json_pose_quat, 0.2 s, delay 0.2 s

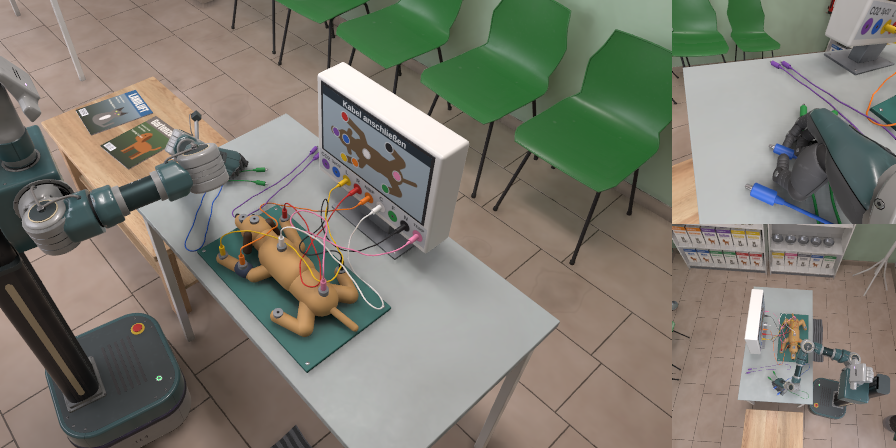R 572 114 -5, 29 36 -89, 79 -61 1, 1, tips 18 35 105, 18 58 107, 6 43 67, -10 40 60, -21 39 54. Base. Camera 146 -1198 1209, 35 58 -74, 86 -51 0
{"arm": {"position": [0.572, 0.114, -0.005], "rotation": [0.102, -0.872, -0.429, -0.214], "gripper": 0.001, "thumb": [0.018, 0.035, 0.105], "index": [0.018, 0.058, 0.107], "middle": [0.006, 0.043, 0.067], "ring": [-0.010, 0.040, 0.060], "little": [-0.021, 0.039, 0.054]}, "base": [0.000, 0.000, 0.000]}

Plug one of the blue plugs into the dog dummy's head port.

{"arm": {"position": [0.572, 0.113, 0.013], "rotation": [0.104, -0.871, -0.431, -0.212], "gripper": 0.000, "thumb": [0.019, 0.045, 0.100], "index": [0.021, 0.046, 0.101], "middle": [0.006, 0.043, 0.064], "ring": [-0.010, 0.041, 0.057], "little": [-0.021, 0.040, 0.053]}}
